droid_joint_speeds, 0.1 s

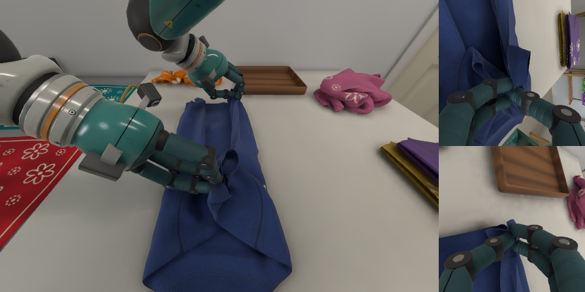R joints 95 -2 -112 40 -108 83 -21, 588 -39 849, 43 -59 -69, -14 -79 59, 0, tips 0 -6 143, 12 7 145, -12 7 146. L joints 73 60 -95 125 -108 17 -25, 311 12 862, 1 -75 -66, -26 -64 72, 0, tips 0 6 142, 12 -6 145, -12 -7 144. Torso joints 487. Base. Head 0 45. Camera 189 0 1046, 71 0 -71, 0 -100 0

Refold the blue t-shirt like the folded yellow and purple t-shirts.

[-0.10, -0.25, -0.14, -0.33, -0.10, 0.06, -0.03, 1.00, 0.000, 0.000, 0.000, 0.000, 0.000, 0.000, 0.000, 0.000, 0.000, 0.02, 0.08, -0.32, -0.08, 0.43, -0.47, -0.71, 1.00, 0.000, 0.000, 0.000, 0.000, 0.000, 0.000, 0.000, 0.000, 0.000, 0.000, 0.000, 0.000, 0.00, 0.00, 0.00]
